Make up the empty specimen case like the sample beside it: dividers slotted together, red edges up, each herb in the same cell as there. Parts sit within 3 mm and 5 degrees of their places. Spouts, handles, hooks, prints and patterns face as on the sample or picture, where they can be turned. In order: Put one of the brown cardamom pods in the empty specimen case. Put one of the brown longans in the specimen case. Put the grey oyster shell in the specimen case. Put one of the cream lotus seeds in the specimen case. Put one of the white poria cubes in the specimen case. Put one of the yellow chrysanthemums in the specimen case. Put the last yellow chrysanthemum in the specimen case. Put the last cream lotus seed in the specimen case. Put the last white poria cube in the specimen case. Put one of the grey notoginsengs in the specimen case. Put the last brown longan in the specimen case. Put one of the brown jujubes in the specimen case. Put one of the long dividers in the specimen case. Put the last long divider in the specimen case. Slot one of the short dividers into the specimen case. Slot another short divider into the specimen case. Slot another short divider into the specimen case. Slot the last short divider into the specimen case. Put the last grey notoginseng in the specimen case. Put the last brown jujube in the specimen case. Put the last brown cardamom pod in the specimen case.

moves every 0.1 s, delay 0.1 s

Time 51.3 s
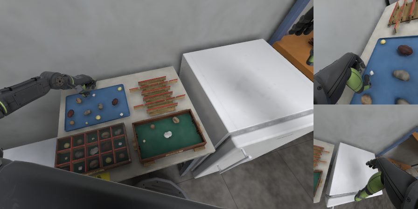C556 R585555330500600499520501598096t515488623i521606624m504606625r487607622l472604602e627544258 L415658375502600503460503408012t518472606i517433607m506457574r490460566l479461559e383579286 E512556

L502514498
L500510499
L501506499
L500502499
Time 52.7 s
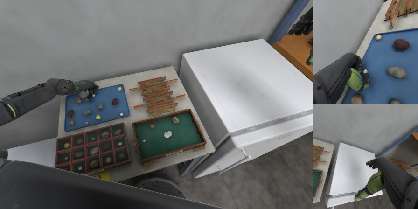C556 R585555330500600499520501598096t515488623i521606624m504606625r487607622l472604602e627544258 L415665375502600502460503408004t517467606i518440608m506457574r490460566l479461559e385582287 E512556

Lt500499499i500502499m500500498r500500498l500499499
Lt500498498i500502498m500500497r500500497l501500497
Lt501496499i501503499m500500497r500500497l501500497
Lm500500497r500500497l501500497
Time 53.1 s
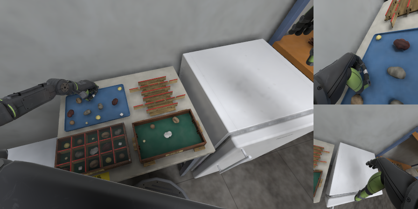C556 R585555330500600499520501598096t515488623i521606624m504606625r487607622l472604602e627544258 L415665374502600502460503408003t517467606i518442607m506456573r490460564l479461558e385582287 E512556

Lm500500497r500500497
Lt500497499i500504499m500500497r500500497l500500498
L500498499m500500497r500500497l500499498
L500494499m500500497r500499498
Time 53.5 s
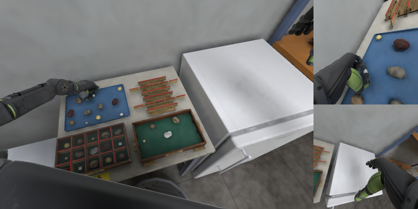C556 R585555330500600499520501598096t515488623i521606624m504606625r487607622l472604602e627544258 L415665375502600503460503408002t518466606i519442608m507456569r490460561l479461555e385582287 E512556

L501486499t500499499i500502499m500499498l500499499
L504472499501499500500m500499500
L510461496500497500500m500500501r499499501l500500501
L526465488499495500500
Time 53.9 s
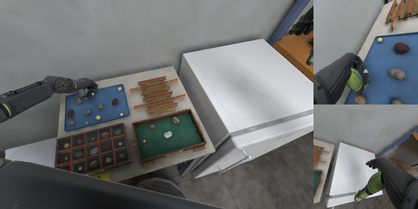C556 R585555330500600499520501598096t515488623i521606624m504606625r487607622l472604602e627544258 L416659374502600503460503408003t517466606i518442608m507456566r490459559l479460553e383579286 E512556

L542477482499494500500
L552487479500492500500
L553494480500492500500
L553497480500492500500
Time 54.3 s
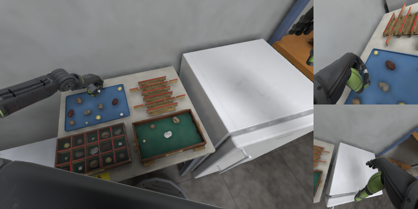C556 R585555330500600499520501598096t515488623i521606624m504606625r487607622l472604602e627544258 L432649368501600502469503405002t517466606i518442608m507456567r490459560l478460554e381577284 E512556

L552498479500492500500e517522509
L553498478500492500500e521525511
L553499479500492500500e527529513
L553500479500492500500e532531513
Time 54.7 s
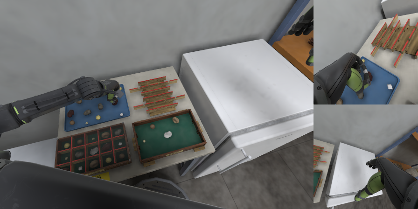C556 R585555330500600499520501598096t515488623i521606624m504606625r487607622l472604602e627544258 L454648359501600503481503402002t517466606i518442608m507456567r490459560l478460554e388586287 E512556

L552499479500492500500
L552499479500492500500
L552499479500492500500
L553499478500492500500
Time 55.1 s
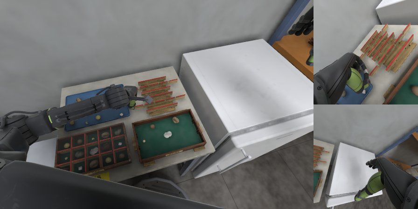C556 R585555330500600499520501598096t515488623i521606624m504606625r487607622l472604602e627544258 L477648350501600503493503400002t517466606i518442608m507456567r490459560l478460554e403600293 E512556

L552499479500492501500e553522510
L551499479500492501500e554517509
L552499479500493500500e556515505
L551499479500493500500e557512500
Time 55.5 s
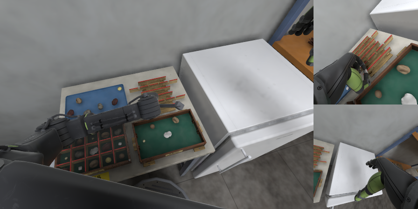C556 R585555330500600499520501598096t515488623i521606624m504606625r487607622l472604602e627544258 L500647341500600503505503400002t517466606i518442608m507456567r490459560l478460554e426610296 E512556

L551499479500492500500e559508498
L551501479500492500500e559505495
L550505479500492500500e557503491
L546514481500492500500e550498491
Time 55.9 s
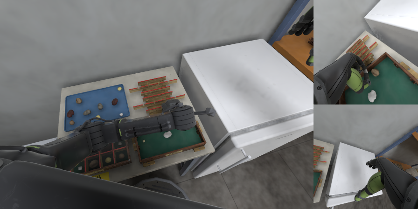C556 R585555330500600499520501598096t515488623i521606624m504606625r487607622l472604602e626544258 L522647332500600503517503401002t517466606i518442608m507456567r490459560l478460554e451614295 E512556

L538524484500493500500e541491498
L521529491501495499500e523489504
L506529497e507492507
L498521499e501495506
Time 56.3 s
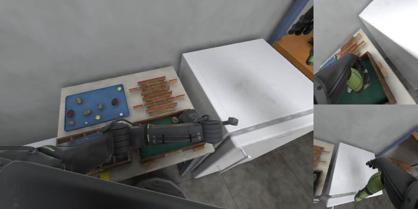C556 R585555330500600499520501598096t515488623i521606624m504606625r487607622l472604602e626544259 L538657326499600503527503404002t517466606i518442608m507456567r490459560l478460554e467611294 E512556

L497512500e500497504
L498504500e501498502
L499501499e501499501
hold
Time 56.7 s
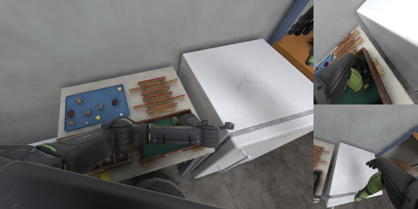C556 R585555330500600499520501598096t515488623i521606624m504606625r487607622l472604602e626544258 L538664326500600503527503404002t517466606i518442608m507456567r490459560l478460554e468610296 E512556

hold
hold
hold
L498499500
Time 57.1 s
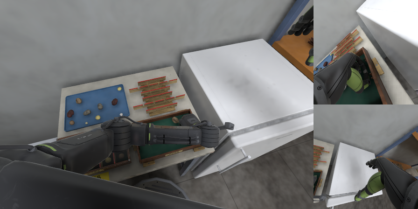C556 R585555330500600499520501598096t515488623i521606624m504606625r487607622l472604602e626544258 L538664326500600503527503404002t517466606i518442608m507456567r490459560l478460554e468610296 E512556

L497499500
hold
hold
hold
Lt500499500i500502499
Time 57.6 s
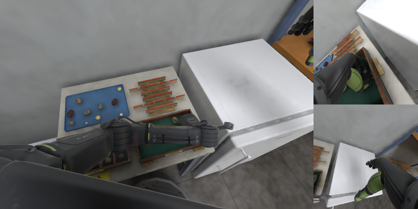C556 R585555330500600499520501598096t515488623i521606624m504606625r487607622l472604602e626544258 L538664326500600503527503404002t517466606i518442608m507456567r490459560l478460554e467610296 E512556

Lt500500501i500501500
Lt500502500i500498500
Lt500504500i499495500
Lt499511499i499488499m500500502r500500501l500500501
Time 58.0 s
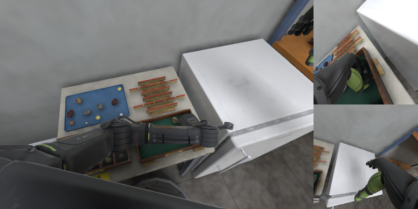C556 R585555330500600499520501598096t515488623i521606624m504606625r487607622l472604602e626544258 L538664326500600503527503404005t517468606i518440608m507456567r490459560l478460554e467610296 E512556

Lt499509500m500500504r500501503l500500502
Lm500500505r500502503
Lm500500504r500501503l500500502
Lm500500503
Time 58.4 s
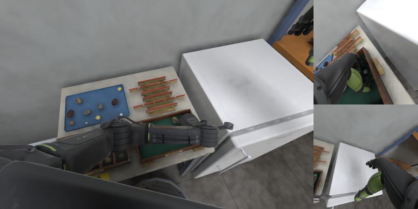C556 R585555330500600499520501598096t515488623i521606624m504606625r487607622l472604602e626544258 L538664326500600503527503404020t516477606i517429607m507456571r490460563l478460556e467610296 E512556

L499498499r500500502l500500502e502497504
L499489500r500500502e501494507
L499475500l501500501e501493509
L490467501500503500500m500500501l501501501e489493513
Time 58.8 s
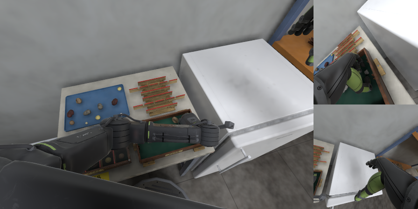C556 R585555330500600499520501598096t515488623i521606624m504606625r487607622l472604602e626544258 L538661326500600503527503404020t516477606i517429607m507456574r490460566l478460558e467609298 E512556

L472468503500510501500e467493519
L456476505500514502500e448493520
L447486507500516502500e438492515
L444494507500516502500e434489510
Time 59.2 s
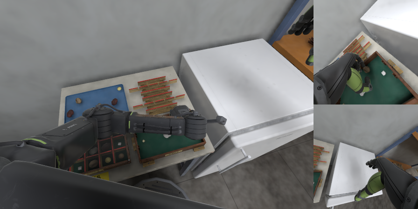C556 R585555330500600499520501598096t515488623i521606624m504606625r487607622l472604602e626544258 L525649328499600504512504401020t516477606i517429607m507456574r490460566l479461559e454606305 E512556

L444498507500516502500e433485505
L444499507500516502500e432481499
L444499507500516501500e432476493
L444499507500516501500e434471488
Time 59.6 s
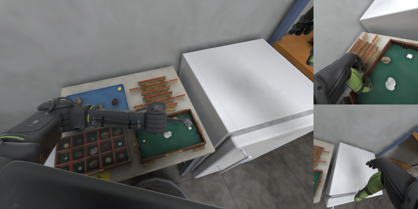C556 R585555330500600499520501598096t515488623i521606624m504606625r487607622l472604602e626544258 L501648332497600505488505401020t516477606i517429607m507456574r490460566l479461559e425600307 E512556

L443499507500515501500e437466484
L444499507500515501500
L444500507500516502500
L444499508500516502500
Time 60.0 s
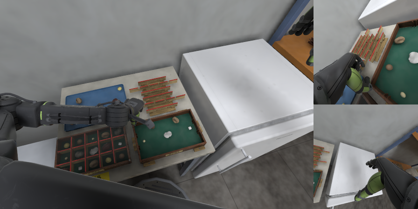C556 R585555330500600499520501598096t515488623i521606624m504606625r487607622l472604602e627544258 L477649335496600506464504407020t516477606i517429607m507456574r490460566l479461559e397586300 E512556

L443499508501515501500
L444500508501515501500
L445502507500516501500
L447504507500516501500
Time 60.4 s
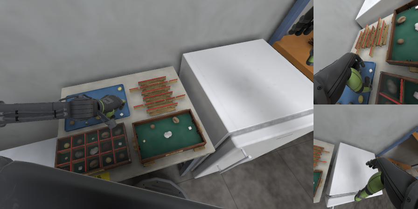C556 R585555330500600499520501598096t515488623i521606624m504606625r487607622l472604602e627544258 L453649339495600508443504418020t516477606i517429607m507456574r490460566l479461559e380570287 E512556

L451507506500515501500
L457510505501513501500
L466511505501510500500
L475511504501507500500e500491504
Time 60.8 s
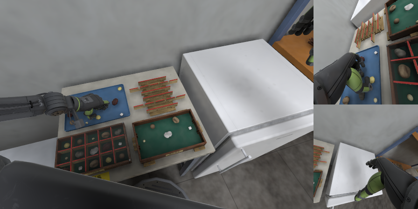C556 R585555330500600499520501598096t515488623i521606624m504606625r487607622l472604602e627544258 L432653342495599510427503431020t516477606i517429607m507456574r490460566l479461559e374560279 E512556

L485507502e502495506
L495502500500502501500
L500500498
hold
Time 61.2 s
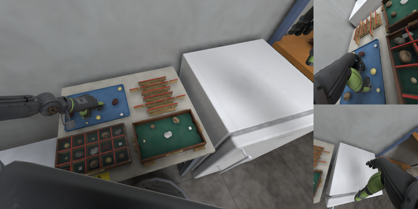C556 R585555330500600499520501598096t515488623i521606624m504606625r487607622l472604602e627544258 L427656343495599510424503435020t516477606i517429607m507456574r490460566l479461559e374558280 E512556

hold
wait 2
L501499498
L502499498
L502499498
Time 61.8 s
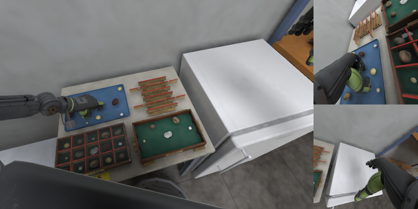C556 R585555330500600499520501598096t515488623i521606624m504606625r487607622l472604602e627544258 L427656343495599510424503435020t516477606i517429607m507456574r490460566l479461559e374558280 E512556

hold
hold
L503504498498500497500t501498500i500502500
L505509497495500495500t500498500m500500499r500500499
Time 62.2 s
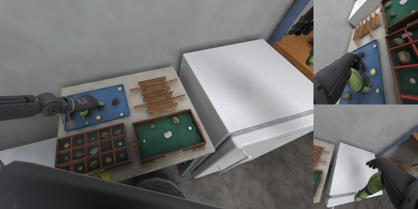C556 R585555330500600499520501598096t515488623i521606624m504606625r487607622l472604602e627544258 L428656343495599510424503435020t516477606i517429607m507456574r490460566l479461559e374558280 E512556

L504511498495500495500t500499500i499500500m499500500r500499500
L503513498496500496500t500498500i500502500m500500498r500499498l500500499
L501514498t500500501i500500501m500500501r500500501l500500501
L501511498t500501500m500500501r500500501
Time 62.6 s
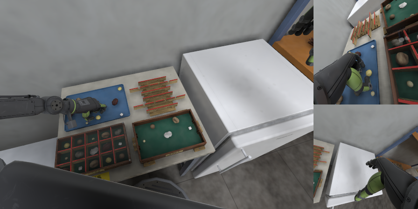C556 R585555330500600499520501598096t515488623i521606624m504606625r487607622l472604602e627544258 L429661342502600503424503435017t517475606i517430607m506456574r490460565l478461559e376561283 E512556

L500506499t500501500i500499500m500500501
L500502499
hold
hold
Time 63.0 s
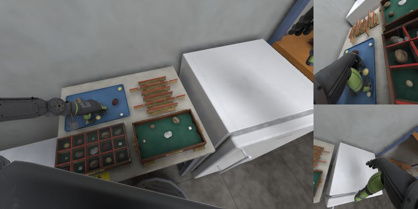C556 R585555330500600499520501598096t515488623i521606624m504606625r487607622l472604602e627544258 L430665341503600503424504435018t517476606i517430608m506456575r490460566l478461560e377564283 E512556

Lt501495500i501505500
hold
Li501505500
Li500505500
Lt500499500i500505500
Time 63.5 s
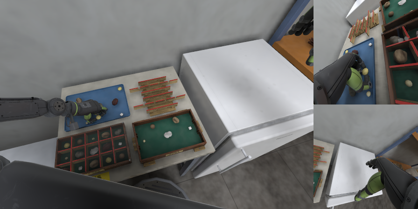C556 R585555330500600499520501598096t515488623i521606624m504606625r487607622l472604602e627544258 L430665341503600503424504435011t517472606i518435608m506456574r490460566l478461560e377564283 E512556

Lt500503500i500501500l501500499
Lm500500499r500500499
Lr500500498
Lt500498500i500501500m500500498l500500499
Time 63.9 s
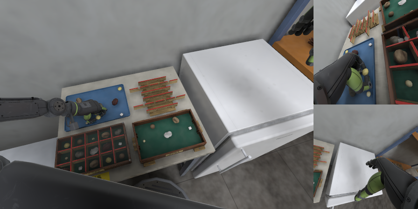C556 R585555330500600499520501598096t515488623i521606624m504606625r487607622l472604602e627544258 L430665341503600503424504435012t517473606i518437608m506456574r490460566l479461559e377564283 E512556

hold
hold
L501494499
L501487499
L503474499i500501499
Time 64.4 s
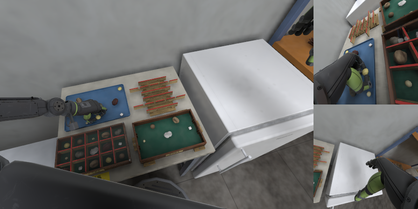C556 R585555330500600499520501598096t515488623i521606624m504606625r487607622l472604602e627544258 L430664341503600503424504435010t517472606i518437608m506456572r490460565l479461558e377563283 E512556

L507464497
L521467493500501499500
L533477488499502499500
L542485486499502500500
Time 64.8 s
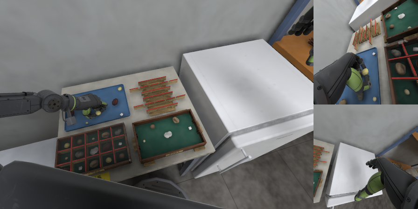C556 R585555330500600499520501598096t515488623i521606624m504606625r487607622l472604602e627544258 L436651339503600503423504436010t517472606i518437608m506456572r490460565l479461558e374557280 E512556

L547491486500502500500
L550495484500502500500
L552497483500503500500
L553498483
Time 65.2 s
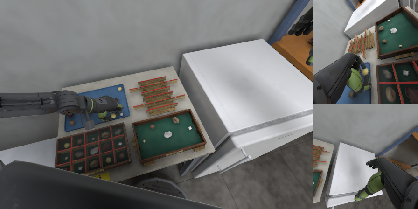C556 R585555330500600499520501598096t515488623i521606624m504606625r487607622l472604602e627544258 L456648333503600502421503439010t517472606i518437608m506456572r490460565l479461558e377560285 E512556

L553499483500502500500
L553499483500503500500
L553499482500503500500e530523529
L552500482500502500500
